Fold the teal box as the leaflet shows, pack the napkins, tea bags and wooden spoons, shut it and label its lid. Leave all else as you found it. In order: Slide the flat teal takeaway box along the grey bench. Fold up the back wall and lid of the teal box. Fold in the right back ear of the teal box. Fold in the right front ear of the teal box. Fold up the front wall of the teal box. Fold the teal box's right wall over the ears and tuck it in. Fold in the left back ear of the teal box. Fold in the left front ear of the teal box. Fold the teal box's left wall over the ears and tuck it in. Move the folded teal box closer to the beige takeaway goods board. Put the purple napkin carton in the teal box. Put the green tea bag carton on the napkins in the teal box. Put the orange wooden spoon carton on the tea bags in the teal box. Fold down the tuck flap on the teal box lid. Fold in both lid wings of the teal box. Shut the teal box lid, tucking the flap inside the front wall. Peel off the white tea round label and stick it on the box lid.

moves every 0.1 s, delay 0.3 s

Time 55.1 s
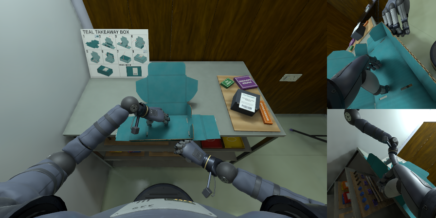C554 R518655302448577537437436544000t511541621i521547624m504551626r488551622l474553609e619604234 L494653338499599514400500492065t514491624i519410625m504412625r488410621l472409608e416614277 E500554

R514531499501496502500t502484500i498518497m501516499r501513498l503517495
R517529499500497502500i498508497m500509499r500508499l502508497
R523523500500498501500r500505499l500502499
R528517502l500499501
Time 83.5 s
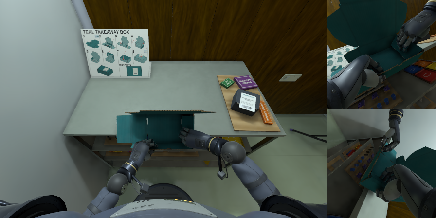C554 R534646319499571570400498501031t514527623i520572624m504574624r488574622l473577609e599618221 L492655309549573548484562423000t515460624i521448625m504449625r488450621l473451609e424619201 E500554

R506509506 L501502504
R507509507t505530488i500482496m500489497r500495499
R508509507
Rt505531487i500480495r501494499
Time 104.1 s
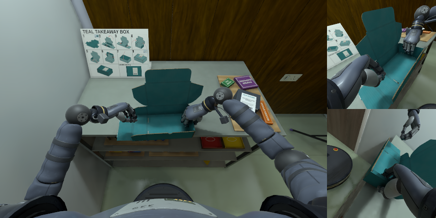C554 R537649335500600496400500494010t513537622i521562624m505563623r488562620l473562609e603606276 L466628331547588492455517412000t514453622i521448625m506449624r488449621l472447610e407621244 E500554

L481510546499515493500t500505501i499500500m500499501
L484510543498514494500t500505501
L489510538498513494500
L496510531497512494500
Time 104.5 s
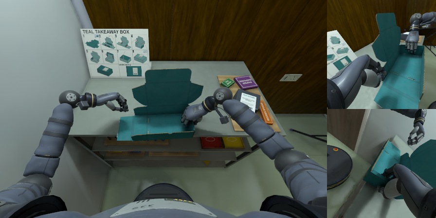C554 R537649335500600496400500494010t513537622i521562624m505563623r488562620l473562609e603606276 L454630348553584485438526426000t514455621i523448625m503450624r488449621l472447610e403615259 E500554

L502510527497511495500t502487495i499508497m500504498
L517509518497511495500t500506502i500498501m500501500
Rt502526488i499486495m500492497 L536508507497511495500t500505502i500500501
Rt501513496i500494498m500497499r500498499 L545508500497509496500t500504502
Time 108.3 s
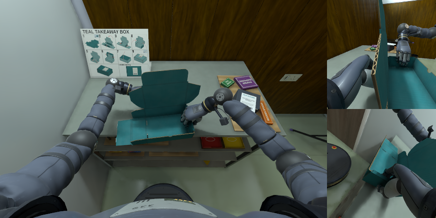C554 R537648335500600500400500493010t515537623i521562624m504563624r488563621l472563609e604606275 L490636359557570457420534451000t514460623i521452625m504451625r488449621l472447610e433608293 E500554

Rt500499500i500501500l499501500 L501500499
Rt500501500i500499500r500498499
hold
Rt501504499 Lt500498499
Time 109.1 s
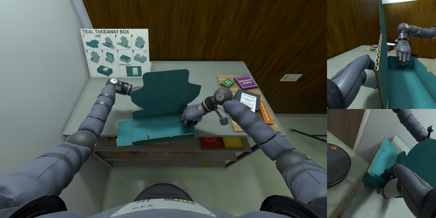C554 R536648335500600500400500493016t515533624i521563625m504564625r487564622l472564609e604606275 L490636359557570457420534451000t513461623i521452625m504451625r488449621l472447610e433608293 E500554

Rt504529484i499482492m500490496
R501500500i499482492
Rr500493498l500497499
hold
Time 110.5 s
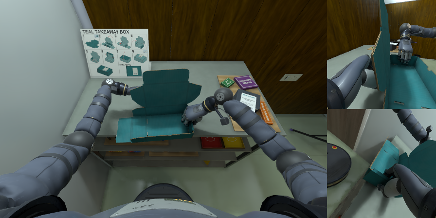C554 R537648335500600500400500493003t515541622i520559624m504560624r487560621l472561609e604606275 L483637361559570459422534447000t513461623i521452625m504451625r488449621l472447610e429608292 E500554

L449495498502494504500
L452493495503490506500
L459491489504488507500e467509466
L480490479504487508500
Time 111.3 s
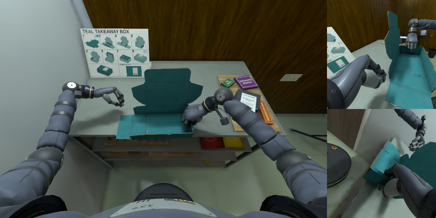C554 R537648335500600500400500493003t515541622i520559624m504560624r488559621l473560608e604606275 L447634356557579476432529433000t513461623i521452625m504451625r488449621l472447610e407610276 E500554

L511493484e477488481
Le471478498
Le471474504
Le473473504
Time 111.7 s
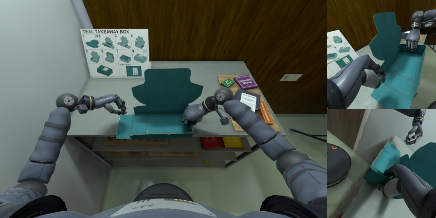C554 R537648335500600500400500493003t515542622i519560624m505560624r488559621l473560608e604606275 L455629341551586491443525422000t513461623i521452625m504451625r488449621l472447610e400615254 E500554

L500499499501500500500e475473505
Le478473506
Rt501527486r501494498 Le481473507
Le484474508
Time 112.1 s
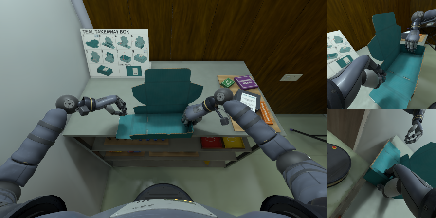C554 R537648335500600500400500493003t515542622i519560624m505560624r488559621l473560608e604606275 L456629340551586491444525421000t513461623i521452625m504451625r488449621l472447610e388604254 E500554

L500501501
hold
hold
hold
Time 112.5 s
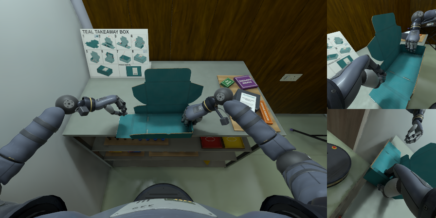C554 R537648335500600500400500493003t515541622i519560624m505560624r488559621l473560608e604606275 L455629340551586491444525421000t513461623i521452625m504451625r488449621l472447610e382598255 E500554

hold
hold
Le509512497
Le517522494
Rt500527486 Le521525494
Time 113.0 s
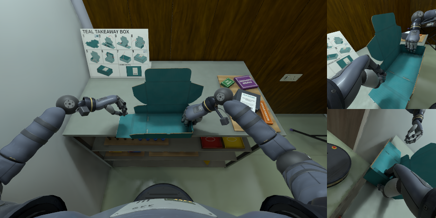C554 R537648335500600500400500493003t515541622i519560624m505560624r488559621l473560608e604606275 L456629340551586491444526422000t513461623i521452625m504451625r488449621l472447610e382598255 E500554

Le524525496
Le526524497
Le520517498
hold
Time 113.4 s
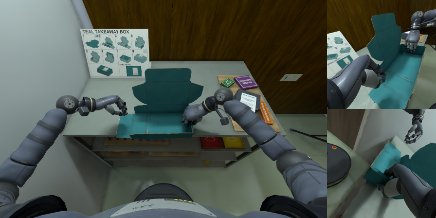C554 R537648335500600500400500493003t515541622i519560624m505560624r488559621l473560608e604606275 L456629340551586491444526421000t513461623i521452625m504451625r488449621l472447610e388605253 E500554

hold
L501500499
L509499496501498502500t501500499i501496501m500497500r500498501l500497500
Rt499526486i501480491m500493497 L518499493502495504500t501508501i501487503m500491501r499490501l499492500
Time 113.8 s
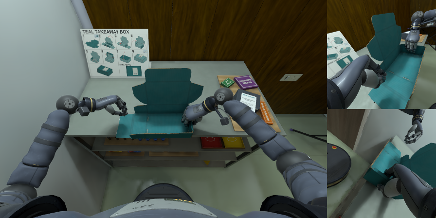C554 R537648335500600500400500493003t515541622i519560624m505560624r488559621l473560608e604606275 L456629340551586491444526421000t513461623i521452625m504451625r488449621l472447610e396613252 E500554

L531498487504492506500t501517501i502477503m500480501r500483501l499486500
Ri499481492 L542498482505490509500t500517501i500482500m500485500r500486500l500486500e518515487
Rt498527486i495486494 L547497481506488510500t500511500i499484499m500487500r501491499l500489500e530522489
L548497481507488510500i499490498r500493499l501491499e540525491
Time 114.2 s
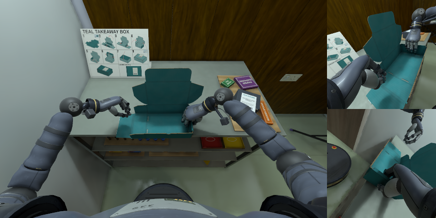C554 R537648335500600500400500494003t516541622i524559624m505559624r488559621l473560608e604606275 L461629338548588496447525419004t514465623i522447626m504445625r487443622l472442610e397613251 E500554

Ri497484493r500493497 L548497482507488510500i500495499r500495500e549525491
Rt500529486i498481492m500491497 L544496484506488510500i500499499
L526497490504492506500t501500501i500501499
L508499497
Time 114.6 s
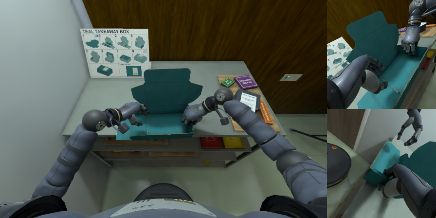C554 R537648335500600500400500493003t515541622i522559624m504560624r488559621l473560608e604606275 L481628330534593511457526413036t514479624i521427627m504429626r488429621l472427609e409622246 E500554

hold
Rt500529485i499480491 Lt500499500
hold
hold
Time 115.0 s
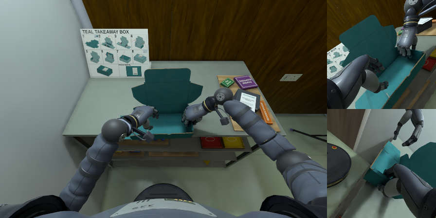C554 R537648335500600500400500493003t514541623i521559624m504559625r487559621l473560608e604606275 L491627327526595518464527411036t515479625i522428626m504428626r488428622l472425609e424628244 E500554

Rt498522489i498486494m501494497r501494498 Le490497505
Rt497517493i498489496m500495498r501495498 Le475490515
Rt497513495i499490497m500496498l500501501 Le465484522
Rt497511496m500497499r501496498 Le464481525
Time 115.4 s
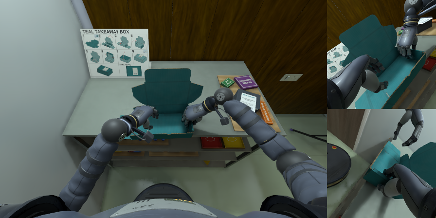C554 R537648335500600500400500494003t515541623i523559624m504559625r487559621l473560608e604606275 L491627327526595518464527411035t515478625i522428626m504428626r488428622l472425609e423628244 E500554

Rt498510496i499491497 L500500500500500500500e467479525
Rt498510496i499493497m500498499r500497499l500499500 Le470477525
Rt498509496r500498499 Le473475525
Rt499509497m500499499 Le476475525
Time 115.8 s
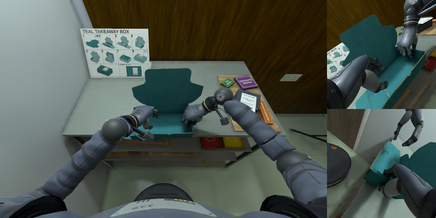C554 R537648335500600500400500494004t514539623i522559625m504559625r488558621l472561609e604606275 L491627327526595519464527411035t515478625i522428626m504428626r488428622l472425609e411621252 E500554

Rt499508497l500499500 Le479474524
Ri499494498 Le482473524
Le484473523
Rl500499500 Le487474522
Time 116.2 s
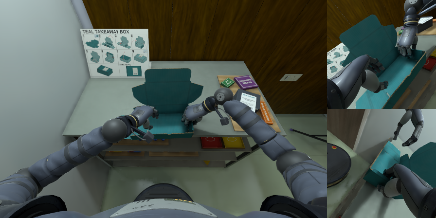C554 R537648335500600500400500494005t514539623i522559624m503559624r488558621l472560609e604606275 L491627327525595519464527411035t515478625i522428626m504428626r488428622l472425609e399611263 E500554

Rr500498499 L500499499e490474521
Ri500493498 L515499494502497503500e513496523
L535499487504491507500e548525525
L547499484505488508500e570538523
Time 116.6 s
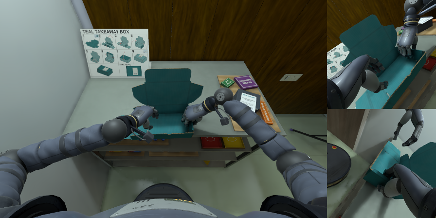C554 R537648335500600500400500494005t514539623i521559624m503560624r488559621l472559609e604606275 L491627327526595519464527411035t515478625i522428626m504428626r488428622l472425609e392599273 E500554

L549500485505488508500e576534517
L546502488504488506500e573526511
L543504492503489503500e566519505
L541506494502489501500e560513500
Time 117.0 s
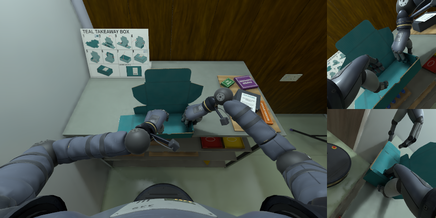C554 R537648335500600500400500494005t514539623i521559625m503560624r487559621l472559609e604606275 L505627322514595527473530408035t515478625i521428626m504428626r488428622l472425609e408605283 E500554

L541507496502489501500
L535506497502491500500
L526504497501494500500e533499500
L514502499500496500500e518496505
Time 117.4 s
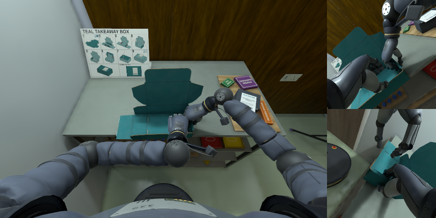C554 R537648335500600500400500494005t514539623i521559625m503560624r487559621l472559609e604606275 L524629319504595532488533406035t515478625i521428626m504428626r488428622l472425609e438614286 E500554

Rr500499500l500499500 L505501500
hold
hold
hold
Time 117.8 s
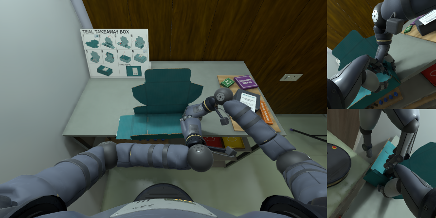C554 R537648335500600500400500494005t514539623i521559625m503560624r487559621l472559609e604606275 L533630319501594534497534406035t515478625i521428626m504428626r488428622l472425609e453615286 E500554

hold
L501506502500499500500m500500499
L503512504500498500500
L502514504
L501514503500499500500
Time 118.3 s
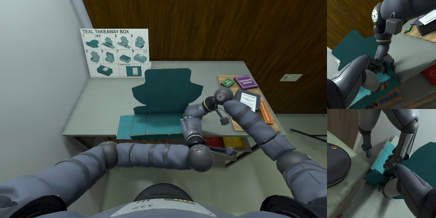C554 R537648335500600500400500494005t514539623i521559625m503560624r487559621l472558609e604606275 L533631319501594534497534406035t515478625i521428626m504428626r488428622l472425609e454615286 E500554

L499515502m500496501
L498515502
L497517502m500495502
Rt500508498 L496520503i500501500
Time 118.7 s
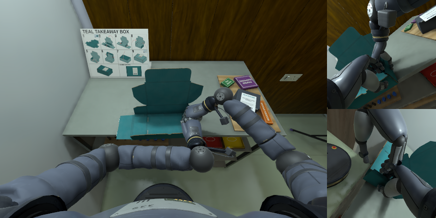C554 R537648335500600499400500494005t514539623i521559625m503560624r487559621l472558609e604606275 L534636320500594535499535406034t515478625i521428626m504431624r488428622l472425609e454616284 E500554

L496520504
Rt501509497l500499500 Li500504501
Rt502510497
Rm501499500l500498499 Li500505501
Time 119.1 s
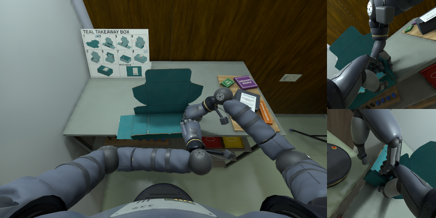C554 R537648336500600499400500494006t513538624i521558625m503559624r487559621l472558609e604606276 L535637320502592538499538408037t515478625i521425625m504427626r488428622l472425609e454617284 E500554

Li500506501
Ri499493497
Rl501499500 Li500507500m500499500
Rt503510497
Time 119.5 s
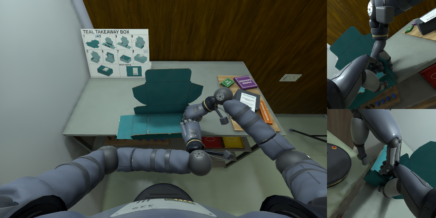C554 R537648336500600499400500494006t513538624i521558625m504559624r487559621l472558609e604606276 L535637320503592539500539408037t515478625i521425625m504427626r488428622l472425609e453617284 E500554

Ri500493498 Li500507500
Li500507500
Li500508500m500498500
Rt503511497
Rt503515495i500491496m500497499 L497518505
Rt505527488i499484493m500494498r500497499l500498499 L498512505i500509499e499498503
Rt507536481i498480491m500492497r501496498 L498504504e500496505
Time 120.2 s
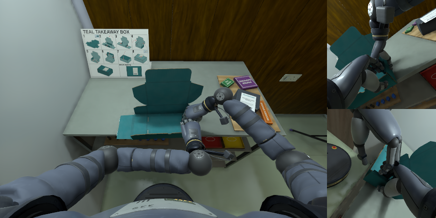C554 R537648336500600499400500494006t513538624i521558625m504559625r487559621l472558609e604606276 L535637320503592539500539408036t515478625i521426626m504428625r488428622l472425609e453617284 E500554

Ri498480491m500492497 L497494502495501502500
Rt507536481i500478490l501498500 L495485498496502501500
Rt507535481i504477489r500498500 L494479496498502500500i500502499m500496500
L493481495498503500500t500495500i500504500m500503500r500504500l500505500
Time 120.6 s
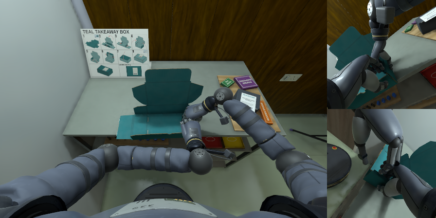C554 R537648335500600499400500494003t513539624i517557624m504558624r488558621l472557609e604606275 L534636320501593537499537407034t515478625i521429626m504430625r488428622l472425609e453616284 E500554

Rt503534481i498477489l500499500 L488488497498505500500r500505500l500506500
L480494500498507499500t500494500r500505500l500506500
R505500500500499500500 L467496502497511498500t500495500i500504500m500505500r500505500l500505500e451494506
R510500499 L455495503496514498500t500495500i500504500m500505500r500505500l500505500e433489504
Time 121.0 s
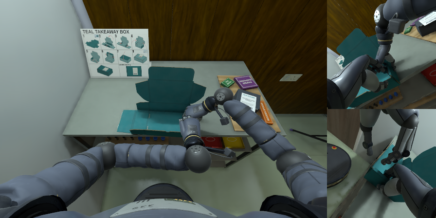C554 R537648335500600500400500494003t516540624i520559625m504558625r488556620l473555609e604606275 L531629318503594534495534406028t515476625i521436625m504429625r488430622l472428609e452615286 E500554

R513500499500499500500i496479490r500498499 L450494502496516497500t500495500i500504500m500505500r500505500l500504500e423482498
R516501499500498500500 L452494501496516497500t500495500i500504500m500505500r500505500l500504500e424476493
R516501499t502534481i498477489l501499500 L463495501497512498500t500495500i500504500m500505500r500505500l500504500e440476492
R513500499500499500500t502526487i503479491m501494497r500499500l500501500 L475496502498508498500t500495500i500504500m500505500r500505500l500504500
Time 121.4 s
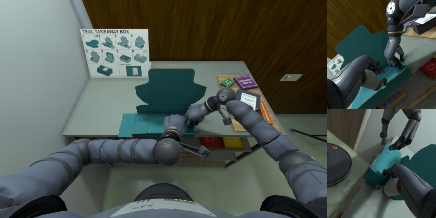C554 R540648335499600500400499493003t517540624i524558625m504558625r488557621l473555609e605606274 L516627318511595528479530407016t515469625i521441625m504435625r488436622l472435609e432612287 E500554

R508500500t501509497i502493498m500498499r500500501l500501500 L488498501499504499500t500495500i500504500m500505500r500505500l500504500
R503500500t500499500i499501500m500501500r500501500 Lt500495500i500504500m500505500r500505500l500504500
Rt500498500i499502500m500502500r500503500l500502500 Lt500495500m500505500r500505500l500504500
Rt500497500i499503500m500503500r500504500l500504500 L500500500500500500500t500496500m500505500r500504500l500504500
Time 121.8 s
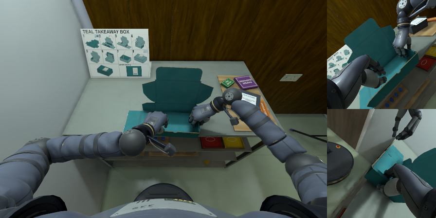C554 R546648334499600500400499491003t515540624i519559625m504558625r487556621l473555609e609604272 L502625319518596522465528411005t515463625i521446625m504441625r488442622l472440609e405603284 E500554

Rt500497500i499504500m500504500r500505500l499505500 L500500500t500494498i500503499m500501499r500503500l500504500
Rt500488500i501510500m500511500r500509500l499512500 Lt502481493i499511496m500504498
Rt500486500i501511500m500511500l499511500 Lt502477490i499513495m500504497
Rt500490500i502509499m501510500r500506501l500508500 Lt502487495i499509497m500502499
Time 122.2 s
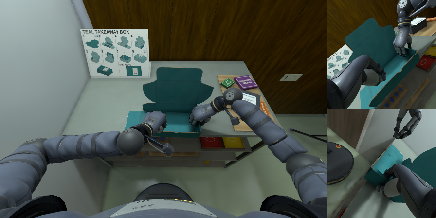C554 R546648334499600500400499491011t515536624i518563625m504561625r487560621l473558609e609604272 L501625319518596522464527411000t515459625i521448626m504448625r488448622l472445609e404602284 E500554

Rt500497500i503505499m500502500 Lt501498499i499504498m500499500
Rt500501500m500498500 Lt501499500i499503499m500499501
Rt500502500i502499500m500495500 Lt501498499
Ri500495501
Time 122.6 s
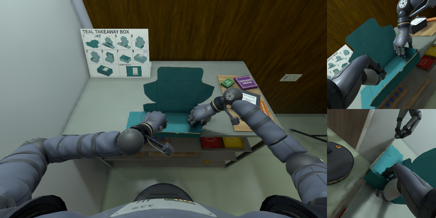C554 R546648334499600500400499491036t515523624i520575625m504573625r487569621l472570609e609604272 L501625319518596522464527411000t514456624i522448626m504448624r488449622l472447609e404602284 E500554

Ri500493501m500496500
R500499500500500499500
R500494501500501497500
R499486502500503495500t500504499r500496500l500496500
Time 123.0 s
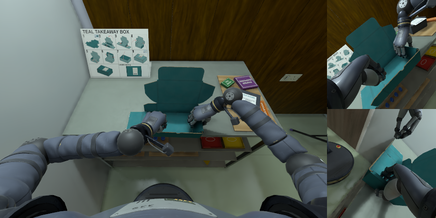C554 R546648334499600500400499491031t515525624i521573625m504569625r487569622l472570609e609604272 L501625319518596522464527411000t514457624i522448626m504447625r488449622l472447609e404602284 E500554

R498478503501503495500t500509498i500497499
R499473504501503495500t501510498m500499499
R502472505500503497500t501507499 L500500500
R506475507t501503500i499496500m500499500r500498500l500499500
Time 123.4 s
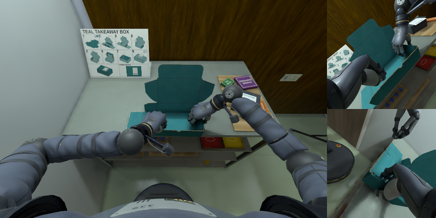C554 R546644335505600500400505493028t515525624i521570626m504568625r487567622l472568609e609603274 L501625319518596522464527411000t514457624i522448626m504447625r488449622l472447609e404602284 E500554

R509484509t501500500i499497499
R511492510i500497500r500498500l500499500
R508497506500500499500t500501500m500499500l500498500
Rt499501500i500499500
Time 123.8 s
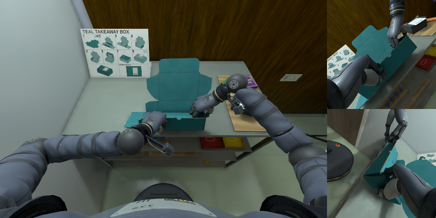C554 R548633338508600500400508496024t515529624i521569625m504567625r487564622l472566609e610599278 L501625319518596522464527411000t514457624i522448626m504447625r488449622l472447609e404602284 E500554

Rl500499500
R499500500t499501500
hold
Rt499501500m500501501 L502500499
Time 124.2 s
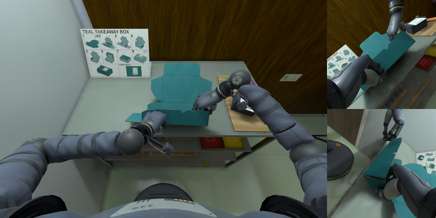C554 R550631340509600500400509496025t516527624i521569625m504566625r487563622l472564609e610597279 L501625319518596522464527411000t514457624i522448626m504447625r488449622l472447609e404602284 E500554

L507499495501499501500
Ri500499500 L514498490501498502500
L522497485502496502500
R500501498 L527496482503495503500
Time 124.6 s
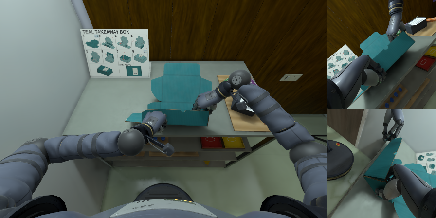C554 R550631340509600500400509496026t515527625i521569625m504566625r487563622l472564609e610597279 L502625318518596522464528411000t514457624i522448626m504447625r488449622l472447609e404602284 E500554

R500505494500501500500 L529496481503495503500
R500508490 L527497483502496503500e544512506
R500510488500501500500 L520497486502497502500
R500510488 L512498492502498502500
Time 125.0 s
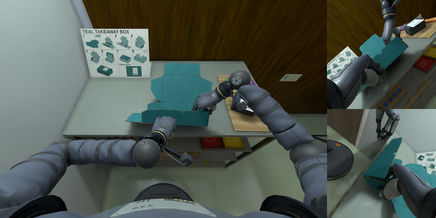C554 R550632339509600500400509497026t515526625i521569626m504567626r487563622l472564609e610597279 L512623312513596526469529410000t514457624i522448626m504447625r488449622l472447609e418609286 E500554

R500511488500501500500 L505499496
R499512489500501500500 L501500499500500500500
R499513490500501500500
R499514491500501500500
